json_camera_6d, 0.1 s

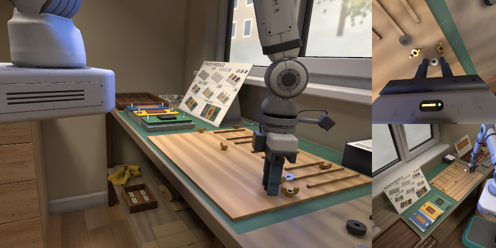R 178 129 541, -4 97 25, -7 25 -97, 32. Base. Camera 270, 5 -97 -24
{"arm": {"position": [0.178, 0.129, 0.541], "rotation": [0.997, 0.060, -0.058, -0.071, 0.246, -0.967], "gripper": 0.032}, "base": [0.000, 0.000, 0.000]}

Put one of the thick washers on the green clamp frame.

{"arm": {"position": [0.178, 0.130, 0.542], "rotation": [0.997, 0.060, -0.057, -0.070, 0.248, -0.966], "gripper": 0.000}, "base": [0.000, 0.000, 0.000]}
